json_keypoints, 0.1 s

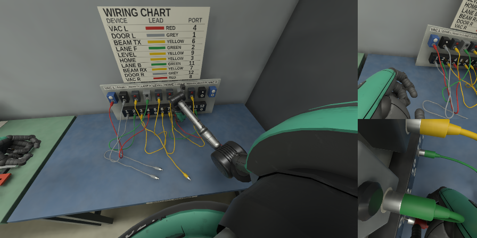R 579 -279 62, 64 27 -72, -39 -70 -60, 1, tips 17 34 106, 19 56 108, 6 45 62, -10 43 56, -22 42 51. L 480 289 224, -22 -73 -65, -97 24 5, 11, tips 18 -28 106, 17 -65 108, 6 -43 74, -10 -40 66, -21 -39 60. Base. Head -28 45. Camera 78 -38 596, 61 -33 -72, -47 -88 1
{"right": {"points": [502.9, -310.8, 149.1, 583.4, -271.2, 68.7, 575.2, -286.1, 56.0], "thumb": [17.3, 34.4, 106.1], "index": [18.7, 56.5, 107.5], "middle": [6.2, 44.8, 62.4], "ring": [-9.9, 43.2, 55.7], "little": [-21.9, 41.9, 50.9]}, "left": {"points": [506.5, 376.2, 302.0, 465.2, 292.6, 224.9, 495.6, 285.0, 223.2], "thumb": [17.8, -28.1, 105.9], "index": [17.4, -65.5, 108.2], "middle": [6.4, -43.4, 73.9], "ring": [-10.0, -39.9, 66.0], "little": [-21.2, -39.2, 59.6]}, "base": [0.0, 0.0, 0.000], "head": [-0.487, 0.784]}

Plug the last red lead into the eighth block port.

{"right": {"points": [506.1, -313.5, 150.8, 586.3, -274.3, 70.0, 578.6, -288.4, 58.0], "thumb": [19.8, 52.3, 95.9], "index": [22.1, 39.6, 97.1], "middle": [6.2, 44.8, 62.8], "ring": [-10.3, 42.7, 55.6], "little": [-21.3, 41.3, 51.0]}, "left": {"points": [507.0, 375.8, 301.9, 465.4, 292.2, 224.8, 496.3, 284.5, 223.1], "thumb": [17.7, -27.3, 106.7], "index": [17.4, -65.2, 108.2], "middle": [6.4, -43.0, 73.8], "ring": [-10.1, -40.1, 65.4], "little": [-21.0, -39.2, 59.7]}, "base": [0.1, -0.3, 0.000], "head": [-0.484, 0.784]}
